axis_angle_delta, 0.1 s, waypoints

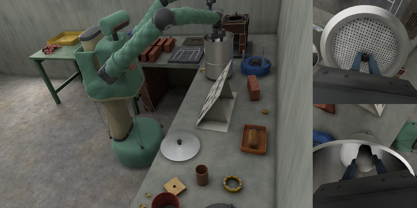R 762 178 267, 0 0 -100, -87 -49 0, 48. L 686 520 413, 0 0 -100, 0 100 0, 21. Camera 884 -1464 1002, -31 75 -58, 95 27 -17

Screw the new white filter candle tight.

right position: -0.1 -0.1 0.0; rotation: -0.53 -0.09 -0.85 0.5; gripper: 5.8
left position: -0.1 0.1 0.0; rotation: -0.95 -0.27 0.15 0.2; gripper: 0.0
